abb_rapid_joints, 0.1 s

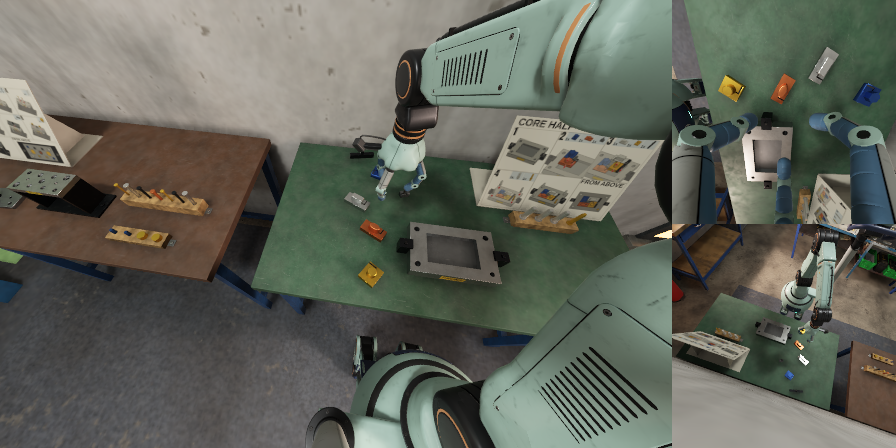R joints -19 10 104 -3 59 48, 416 138 1070, 0 0 -100, 88 -47 0, 67, tips 0 -42 146, 35 20 147, -36 21 147. Torso joints 274. Base. Camera 39 220 1506, 49 7 -87, 15 -99 0
MoveAbsJ [-18.5,9.5,103.7,-2.8,59.2,48.1], vmax, fine, tool0;
g_MoveTo 66.8;
Set_thumb [0.0,-41.9,146.4];
Set_index [35.5,20.5,146.7];
Set_middle [-35.7,20.9,146.5];
Set_torso [273.8];
Set_base [0.0,0.0,0.0];

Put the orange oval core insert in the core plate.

MoveAbsJ [-18.3,11.8,107.0,-3.1,53.1,48.5], vmax, fine, tool0;
g_MoveTo 66.9;
Set_thumb [0.0,-42.1,146.0];
Set_index [36.0,21.2,146.6];
Set_middle [-36.0,21.2,146.6];
